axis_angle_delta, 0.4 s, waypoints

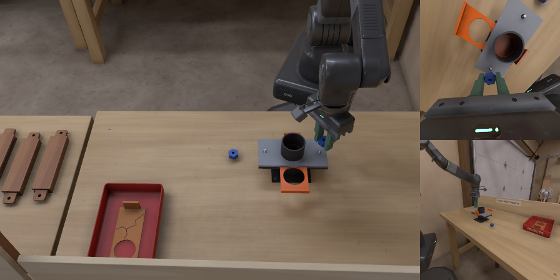R 503 119 112, -1 0 -100, -54 -84 0, 25. Base. Camera 1215 213 972, -55 -31 -78, -43 90 -6

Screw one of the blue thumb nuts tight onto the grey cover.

position: 0.1 -0.3 -0.9; rotation: -0.02 -0.03 1.00 10.5; gripper: 0.0
base: 0.0 0.0 0.0
